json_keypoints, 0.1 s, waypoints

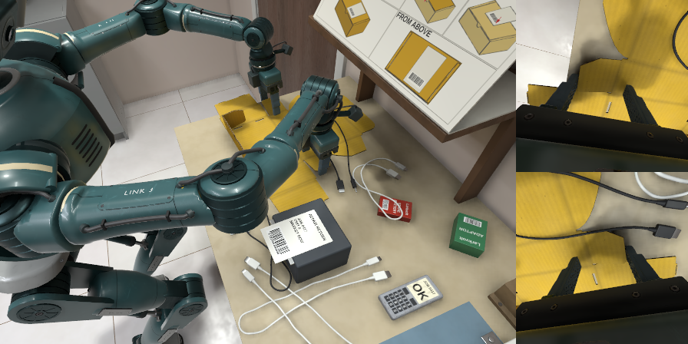R 586 -130 24, 4 10 -99, 4 -99 -10, 70. L 574 117 24, 6 -9 -99, 5 -99 10, 71. Base. Camera 295 -613 624, 19 63 -75, 93 -37 -8
{"right": {"points": [580.6, -141.6, 143.4, 584.0, -84.9, 28.4, 587.8, -174.6, 19.7]}, "left": {"points": [567.8, 128.3, 142.9, 577.0, 72.0, 28.0, 572.0, 162.0, 19.2]}, "base": [0.0, 0.0, 0.000]}

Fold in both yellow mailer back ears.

{"right": {"points": [580.6, -159.0, 161.4, 583.0, -80.1, 60.5, 587.1, -165.5, 33.7]}, "left": {"points": [566.6, 147.5, 160.5, 576.6, 68.1, 60.4, 572.6, 153.6, 32.6]}, "base": [0.1, 0.1, 0.000]}
